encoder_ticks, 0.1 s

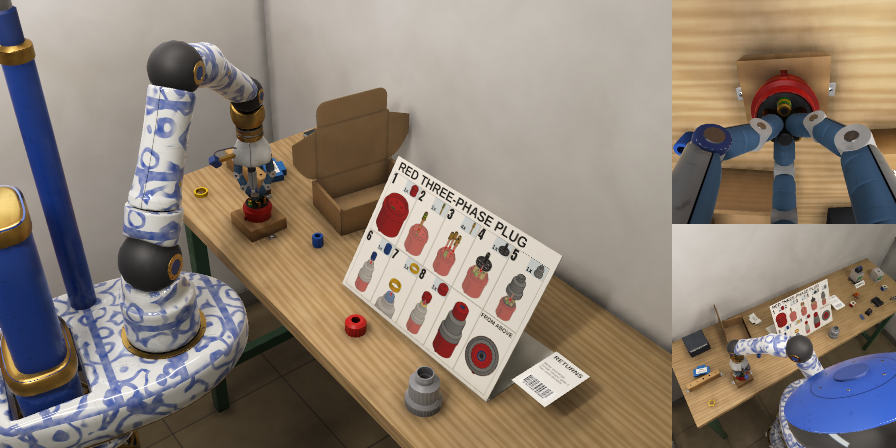R joints -41 23 4 107 -2 50 -20, 372 304 956, 0 0 -100, 41 91 0, 6, tips 0 -10 146, 9 5 146, -11 6 146. Torso joints 533. Base. Camera -125 -1140 1980, 35 72 -59, 89 -45 -2
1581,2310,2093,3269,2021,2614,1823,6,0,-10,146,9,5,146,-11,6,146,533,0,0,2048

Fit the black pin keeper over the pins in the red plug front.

1579,2310,2092,3268,2022,2614,1829,0,0,-10,145,10,5,146,-11,7,146,533,0,0,2048
